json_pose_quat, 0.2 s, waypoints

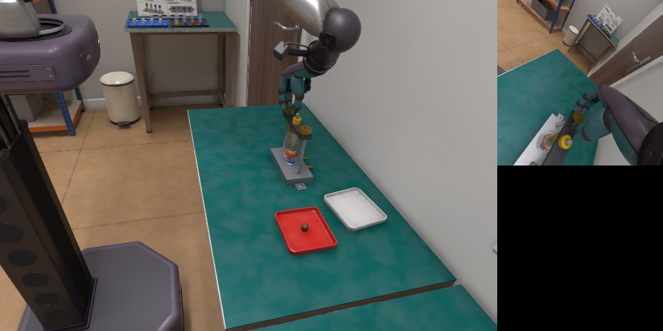R 587 -16 149, 0 0 -100, -12 99 0, 18, tips 12 29 124, 24 62 125, 6 63 126, -10 43 56, -22 42 50. Base. Camera 306 -677 485, 21 78 -59, 97 -23 5
{"arm": {"position": [0.587, -0.016, 0.149], "rotation": [0.001, 0.058, -0.998, 0.000], "gripper": 0.018, "thumb": [0.012, 0.029, 0.124], "index": [0.024, 0.062, 0.125], "middle": [0.006, 0.063, 0.126], "ring": [-0.010, 0.043, 0.056], "little": [-0.022, 0.042, 0.050]}, "base": [0.000, 0.000, 0.000]}

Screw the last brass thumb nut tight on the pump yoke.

{"arm": {"position": [0.587, -0.017, 0.150], "rotation": [-0.002, -0.090, -0.996, 0.002], "gripper": 0.003, "thumb": [0.018, 0.049, 0.118], "index": [0.022, 0.052, 0.122], "middle": [0.005, 0.052, 0.121], "ring": [-0.010, 0.043, 0.055], "little": [-0.021, 0.042, 0.050]}}
